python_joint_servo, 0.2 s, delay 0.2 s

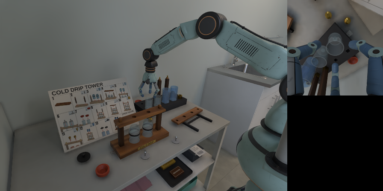R joints -14 53 65 -1 57 -1, 616 154 156, 0 0 -100, 97 26 0, 68, tips 0 -42 147, 36 21 147, -36 21 146. Torso joints 308. Base. Camera -106 705 568, 74 -52 -42, -57 -82 3
arm.servo_j([-0.240, 0.917, 1.142, -0.023, 0.992, -0.011])
arm.gripper.move(0.068)
arm.move_thumb(0.000, -0.042, 0.147)
arm.move_index(0.036, 0.021, 0.147)
arm.move_middle(-0.036, 0.021, 0.146)
torso.move(0.308)
base.move(0.000, 0.000, 0.000)

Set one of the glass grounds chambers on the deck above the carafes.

arm.servo_j([-0.230, 0.993, 1.113, -0.024, 0.946, -0.028])
arm.gripper.move(0.069)
arm.move_thumb(0.000, -0.042, 0.146)
arm.move_index(0.037, 0.021, 0.147)
arm.move_middle(-0.037, 0.022, 0.146)
